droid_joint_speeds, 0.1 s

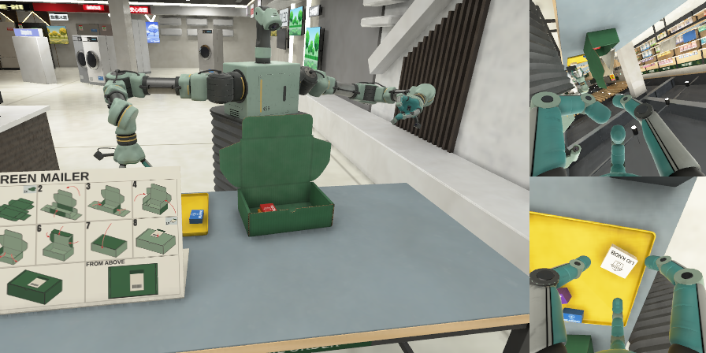R joints 87 132 -100 122 -123 94 12, 83 -585 82, 0 0 -100, -63 78 0, 87, tips 0 -51 147, 45 26 147, -45 26 146. L joints 45 72 -37 86 -57 93 -6, 460 328 274, 14 -96 -24, 97 18 -16, 9, tips 0 0 147, 16 -10 108, -17 -9 108. Torso joints 326. Base. Camera 1152 -873 553, -72 57 -39, 61 79 2

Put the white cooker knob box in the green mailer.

[0.27, -0.11, -0.68, -0.15, -0.20, -0.43, 0.22, 0.46, 0.000, 0.060, 0.000, -0.050, -0.030, 0.000, 0.056, -0.030, 0.000, 0.00, 0.00, 0.00, 0.00, 0.00, 0.00, 0.01, 0.93, 0.000, 0.000, 0.000, 0.000, 0.000, 0.000, 0.000, 0.000, 0.000, 0.000, 0.000, 0.000, 0.00]
